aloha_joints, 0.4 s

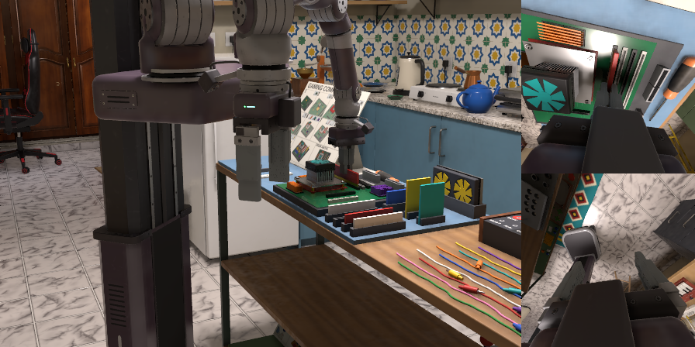R joints 39 -2 56 99 0 27 -39, 291 -378 296, 0 0 -100, 0 -100 0, 94. L joints 80 66 27 66 0 21 56, 138 616 80, 0 1 -100, 71 71 0, 6. Torso joints 918. Base. Camera 608 -1157 512, -37 90 -24, 92 38 -1
[1.390, 1.148, 0.476, 1.144, -0.006, 0.367, 0.974, 0.06, 0.688, -0.026, 0.971, 1.725, 0.000, 0.473, -0.688, 1.00, 0.918, 0.000, 0.000, 0.000]

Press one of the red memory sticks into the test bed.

[1.389, 1.210, 0.465, 1.095, -0.005, 0.365, 0.974, 0.00, 0.681, -0.032, 0.971, 1.730, -0.003, 0.474, -0.678, 1.00, 0.917, 0.000, 0.000, 0.000]
